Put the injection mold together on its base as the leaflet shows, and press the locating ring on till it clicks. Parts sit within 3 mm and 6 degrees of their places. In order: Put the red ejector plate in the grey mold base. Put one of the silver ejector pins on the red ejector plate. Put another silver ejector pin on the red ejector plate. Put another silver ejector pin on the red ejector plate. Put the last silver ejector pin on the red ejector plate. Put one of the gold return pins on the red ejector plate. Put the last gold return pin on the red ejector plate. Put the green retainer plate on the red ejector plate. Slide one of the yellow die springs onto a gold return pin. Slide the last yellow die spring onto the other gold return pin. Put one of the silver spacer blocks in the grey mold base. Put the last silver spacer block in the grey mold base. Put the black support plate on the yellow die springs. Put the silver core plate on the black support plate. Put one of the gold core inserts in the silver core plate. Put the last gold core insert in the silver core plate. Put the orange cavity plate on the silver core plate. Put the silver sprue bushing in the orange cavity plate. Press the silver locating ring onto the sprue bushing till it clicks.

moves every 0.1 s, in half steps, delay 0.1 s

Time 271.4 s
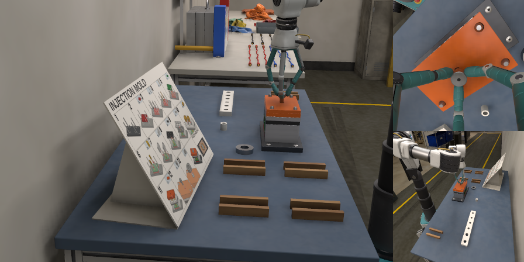C520 R562597614503599512403506475019t500485699i514508699m486508699e555511695

R502506501496500500500
R504508505490500502500
R504508506487500504500
R505508507487500504500
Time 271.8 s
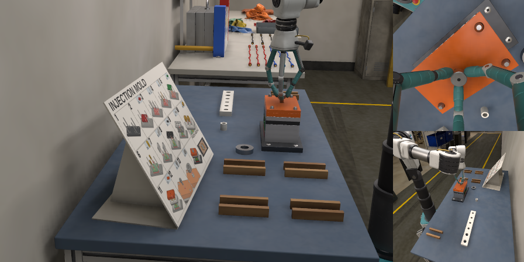C520 R562598614502600508403504475019t500485699i514508699m486508699e556512699

R504510506487500504500
R504510505489500503500
R503510504
R502512501
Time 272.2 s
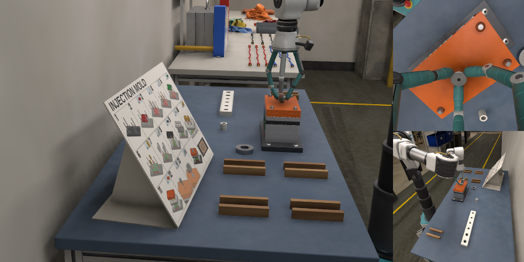C520 R562600615500600501403500475019t500485699i514508699m486508699e558514704

R503510499
hold
hold
R503498499
hold
